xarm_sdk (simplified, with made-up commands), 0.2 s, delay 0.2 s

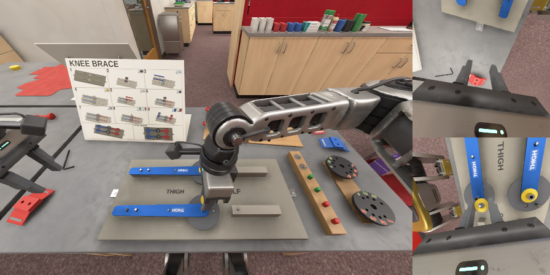R 242 0 79, -20 16 -97, 98 12 -18, 30. L 260 350 151, 0 0 -100, -100 -1 0, 40. Base. Head 0 47. Camera 120 0 428, 68 0 -73, 0 -100 0
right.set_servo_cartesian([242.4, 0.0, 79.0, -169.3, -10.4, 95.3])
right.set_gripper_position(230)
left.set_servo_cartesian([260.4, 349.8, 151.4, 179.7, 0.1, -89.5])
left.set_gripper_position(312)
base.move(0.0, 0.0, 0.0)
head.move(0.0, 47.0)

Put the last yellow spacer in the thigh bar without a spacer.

right.set_servo_cartesian([230.9, 10.2, 71.6, -169.0, -11.6, 97.9])
right.set_gripper_position(2)
left.set_servo_cartesian([260.4, 349.4, 151.2, 179.7, 0.1, -89.5])
base.move(-0.2, 0.0, 0.0)
